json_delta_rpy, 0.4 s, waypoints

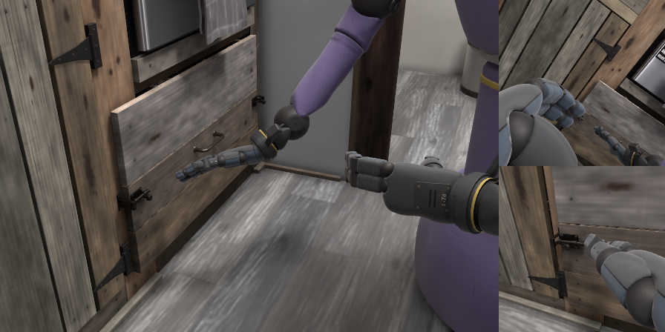R 639 -268 106, 48 49 -72, 75 -66 5, 26, tips 52 88 63, 26 130 84, 7 130 84. L 514 91 315, -29 -93 -24, -95 30 -1, 83, tips 17 11 104, 26 -92 107, 7 -92 107. Camera 893 599 629, -30 -84 -46, -94 35 -2

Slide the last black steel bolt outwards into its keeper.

{"right": {"position": {"x": 7.4, "y": 5.3, "z": 2.8}, "rotation": {"roll": 2.0, "pitch": 1.0, "yaw": -0.5}, "grip": 0.31, "thumb": {"thumb_x": -0.4, "thumb_y": 0.5, "thumb_z": 0.1}, "index": {"index_x": 0.0, "index_y": -0.9, "index_z": 0.2}, "middle": {"middle_x": -1.0, "middle_y": -0.4, "middle_z": 0.3}}, "left": {"position": {"x": -0.1, "y": -0.3, "z": 0.2}, "rotation": {"roll": 0.0, "pitch": -0.1, "yaw": 0.0}}}
